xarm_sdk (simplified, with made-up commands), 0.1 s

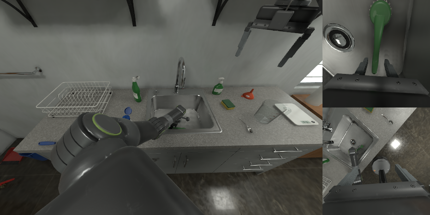R 598 85 1425, 0 0 -100, 0 -100 0, 110. L 567 378 791, -13 22 -97, -86 -50 0, 48. Camera 117 59 1562, 51 49 -71, 69 -72 0
right.set_servo_cartesian([598.2, 84.6, 1425.0, 179.9, 0.2, 0.0])
right.set_gripper_position(850)
left.set_servo_cartesian([567.5, 378.3, 790.9, 179.8, 15.0, -59.9])
left.set_gripper_position(369)

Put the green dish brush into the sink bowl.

right.set_servo_cartesian([597.2, 84.9, 1425.5, 179.8, 0.2, 0.0])
left.set_servo_cartesian([567.0, 375.9, 843.4, 179.7, 15.0, -59.9])
